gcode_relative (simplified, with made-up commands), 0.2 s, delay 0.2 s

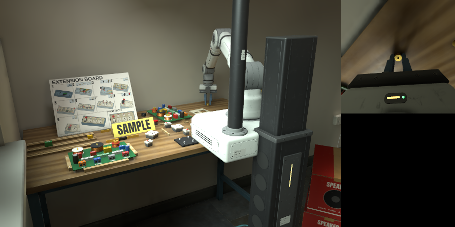R 719 -201 18, -1 0 -100, -54 -84 0, 20. Base. Camera -860 716 544, 88 -36 -31, -39 -92 -2

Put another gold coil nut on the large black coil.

G91 G1 X-4.9 Y7.7 Z25.9 A0.0 B0.0 C2.5 S0.0
